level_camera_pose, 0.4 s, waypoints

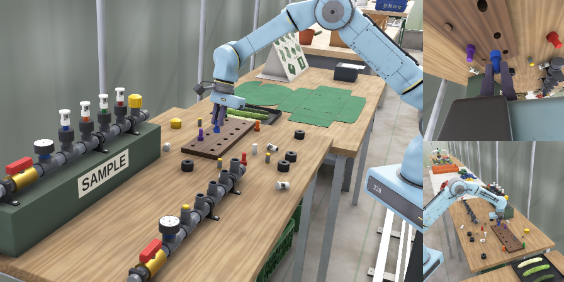R 37 479 1355, -17 96 -21, 78 0 -62, 11. Base. Camera 571, 2 37 93, 100 -5 0
R509620589483596479578500438011 B500500500

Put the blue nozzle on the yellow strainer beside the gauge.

R504614549483596479578500438009
